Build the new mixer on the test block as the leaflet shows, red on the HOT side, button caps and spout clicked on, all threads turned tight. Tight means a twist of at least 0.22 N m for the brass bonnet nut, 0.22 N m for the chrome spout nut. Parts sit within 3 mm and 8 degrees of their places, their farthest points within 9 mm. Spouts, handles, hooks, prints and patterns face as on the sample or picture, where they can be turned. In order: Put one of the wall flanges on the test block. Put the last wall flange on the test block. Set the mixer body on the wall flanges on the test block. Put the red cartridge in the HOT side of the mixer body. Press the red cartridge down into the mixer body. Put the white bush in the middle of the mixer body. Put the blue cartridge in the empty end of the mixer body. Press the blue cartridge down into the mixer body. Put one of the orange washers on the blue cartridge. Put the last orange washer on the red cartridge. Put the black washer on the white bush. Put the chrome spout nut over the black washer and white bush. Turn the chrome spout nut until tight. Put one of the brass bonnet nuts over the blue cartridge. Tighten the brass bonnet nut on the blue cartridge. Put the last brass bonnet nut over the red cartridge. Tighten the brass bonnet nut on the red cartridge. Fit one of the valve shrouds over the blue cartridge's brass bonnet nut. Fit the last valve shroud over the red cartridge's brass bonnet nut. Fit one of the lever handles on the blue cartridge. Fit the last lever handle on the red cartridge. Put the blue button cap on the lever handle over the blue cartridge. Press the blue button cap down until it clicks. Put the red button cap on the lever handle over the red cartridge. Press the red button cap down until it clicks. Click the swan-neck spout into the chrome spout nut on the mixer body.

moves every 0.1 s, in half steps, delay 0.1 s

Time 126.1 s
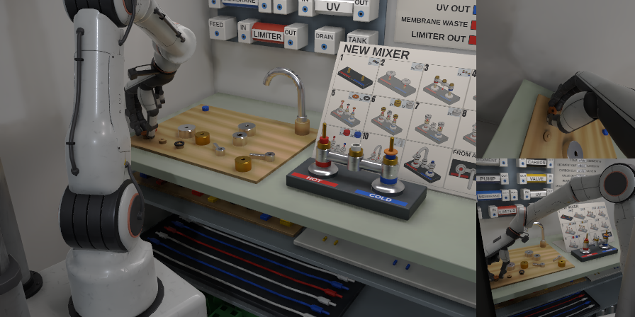C525 R437632587499600501433499574017t521547677i534585678m509585678r486558582l469559575e448528472

R508412494
R516400487t502513496r499502499l500500499
R528400479
R542406472498502501500
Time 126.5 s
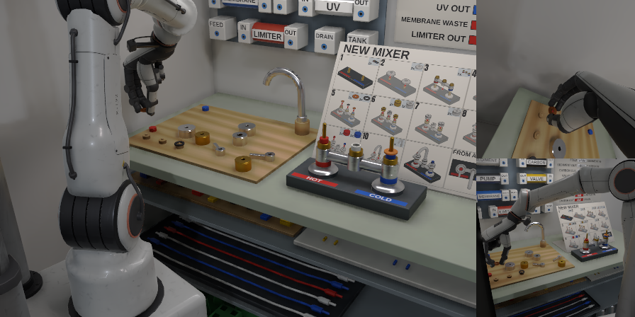C525 R441612585499600501433498574017t521547677i534585678m509585678r485560580l469559573e447525464

R555418463r500502499
R569432454
R580452449499502498500
R587470445
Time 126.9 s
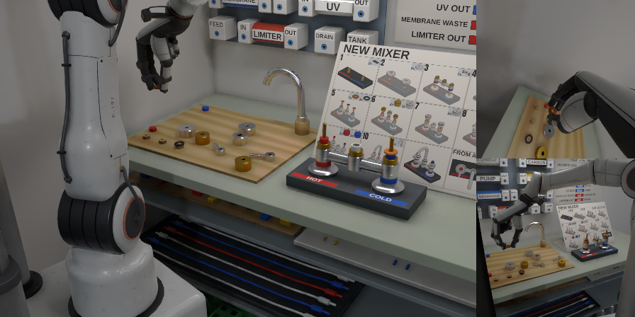C525 R455597576498600502435497576017t521547677i534585678m509585678r486561579l469559572e447524456

R589484442497502499500
R593494440
R593500440
R591502441497502499500
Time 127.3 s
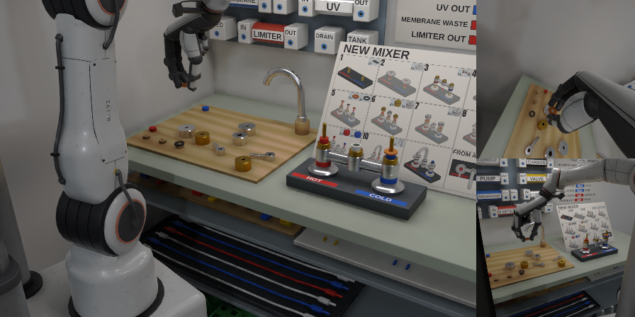C525 R474595564498600502436497576017t521547677i534585678m509585678r486561579l469559572e448523452

R592500438
R592500438496502497500
R593500440
R593502440497502499500
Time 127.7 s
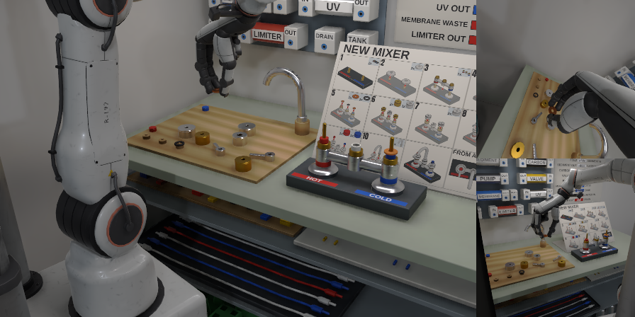C525 R494595551498600502437497578017t521547677i534585678m509585678r486561579l469559572e450523452

R591502441497502499500
R591500441496502497500
R591500441
R593502440497502499500
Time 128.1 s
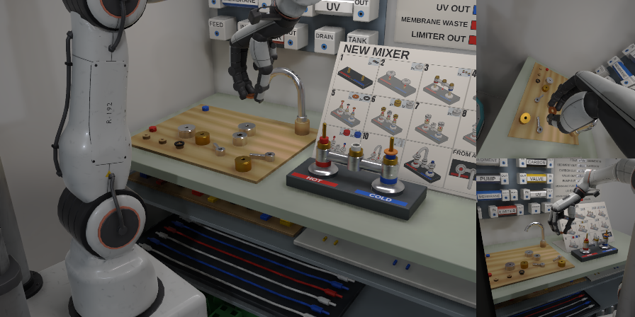C525 R514595539499600502438497579017t521547677i534585678m509585678r486561579l469559572e456524453

R591502441
R591500441497502499500
R586500444
R578502450496502497500
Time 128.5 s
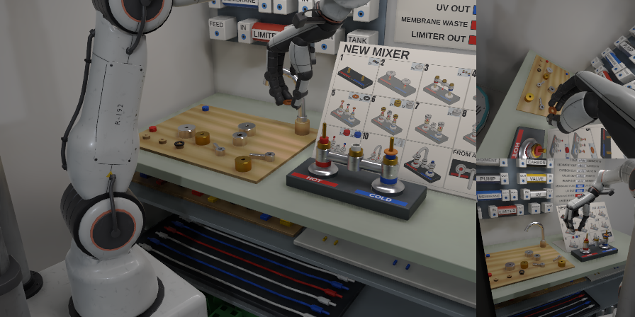C525 R533595526498600502439497580017t521547677i534585678m509585678r486561579l469559572e466527455

R564502459
R552500465
R537500475
R520500486
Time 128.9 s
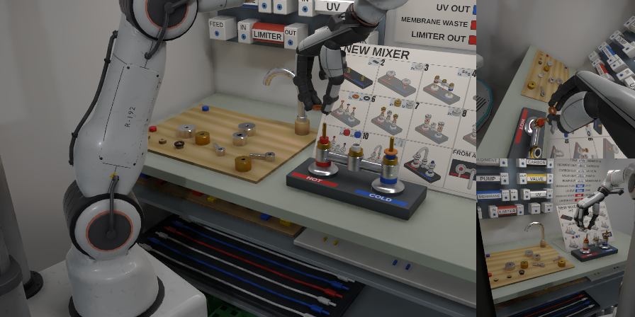C525 R545595519499600501440498580017t521547677i534585678m509585678r486561579l469559572e474529456

R510500493
R504498496
hold
hold
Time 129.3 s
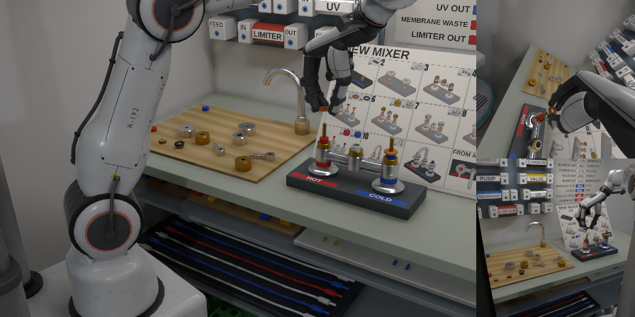C525 R547595518499600501440499580017t521547677i534585678m509585678r486561579l469559572e475530456

hold
hold
hold
R497500499
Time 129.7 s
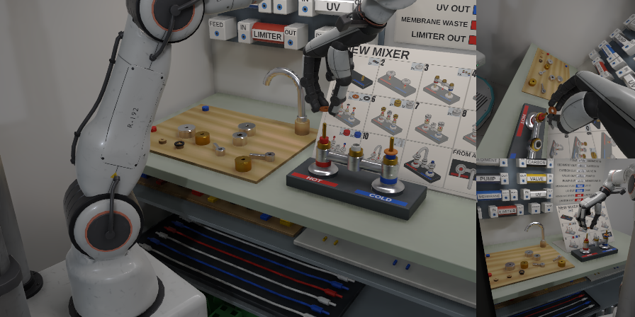C525 R547595518499600501440499580017t521547677i534585678m509585678r486561579l469559572e475530456

R496500500
hold
Rt502512497i498493498
hold
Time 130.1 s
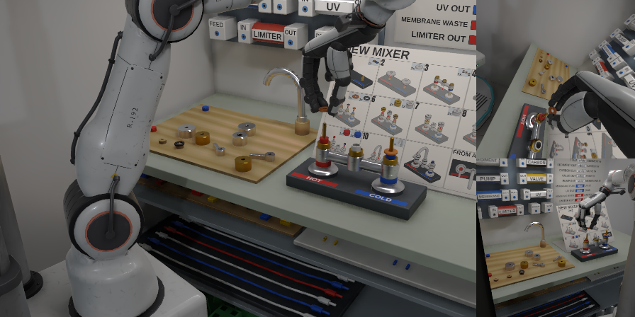C525 R546596518499600501440499580017t521547677i534585678m509585678r486561579l469559572e475530456

R499500498
R498510496503502501500
R498520496504502503500
R500526496504500503500
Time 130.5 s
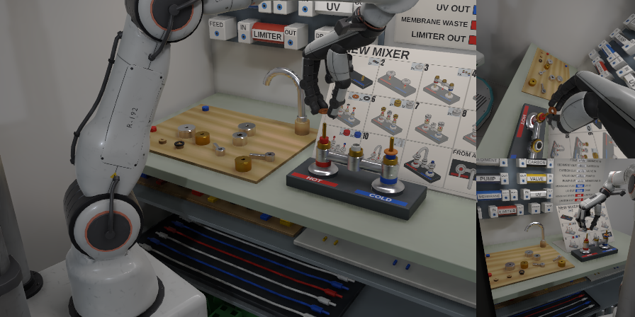C525 R546598518498600502441497580017t522546677i533584678m509584678r486561579l469559572e475530456

R501530497
R499528498502500499500
R499524498
R496528497
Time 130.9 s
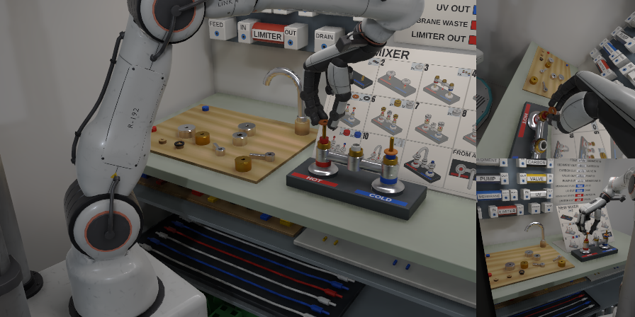C525 R546604518498600503440496580017t522546677i533584678m509584678r486561579l469559572e476530456

R499534498
R499528498
R499516498
R497508499
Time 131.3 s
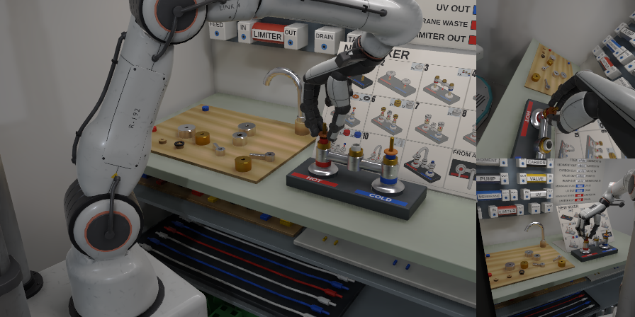C525 R546611518498600503440496580017t522546677i533584678m509584678r486561579l469559572e476530456

hold
R499500498
hold
hold
